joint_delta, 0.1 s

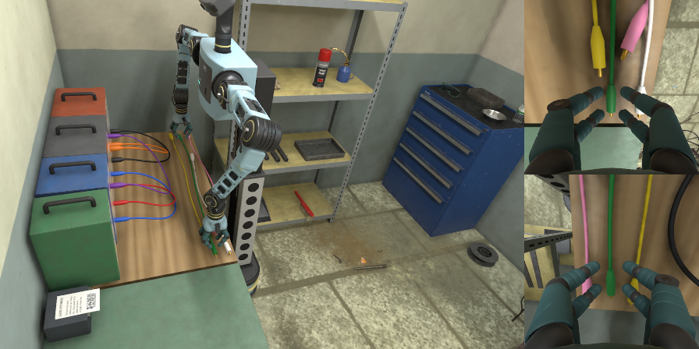R joints 4 89 -78 132 22 -46 69, 146 -322 897, 0 -1 -100, 100 9 0, 29, tips 18 -23 131, 19 22 131, -19 23 131, -19 -22 131. L joints 5 98 -75 118 47 -28 47, 172 437 894, -1 1 -100, -100 3 1, 21, tips 19 19 131, 19 -18 131, -19 -18 131, -19 18 131. Torso joints 893. Base. Camera 457 1322 1916, -36 -72 -60, -93 35 13

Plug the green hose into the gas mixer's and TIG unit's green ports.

R495470496464489507495501i500500499m500501500r500500500 L494450495449479504505502t500500500i500499501m500499500r500501501 B500500500
